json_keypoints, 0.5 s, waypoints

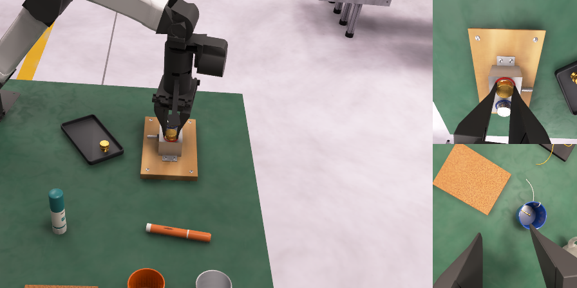R 347 -316 107, 34 19 -92, 77 -62 16, 75. L 489 258 69, 0 8 -100, -100 1 0, 25. Camera 613 -622 776, -2 77 -63, 99 12 11
{"right": {"points": [305.4, -338.7, 217.3, 310.0, -286.1, 99.5, 383.0, -345.1, 114.4]}, "left": {"points": [488.4, 247.5, 188.1, 466.4, 257.8, 68.5, 511.4, 257.5, 68.7]}}

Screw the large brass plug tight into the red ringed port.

{"right": {"points": [305.4, -338.6, 217.2, 310.0, -286.0, 99.5, 383.0, -345.0, 114.3]}, "left": {"points": [480.8, 253.9, 188.2, 477.8, 275.4, 68.4, 500.1, 239.9, 68.8]}}
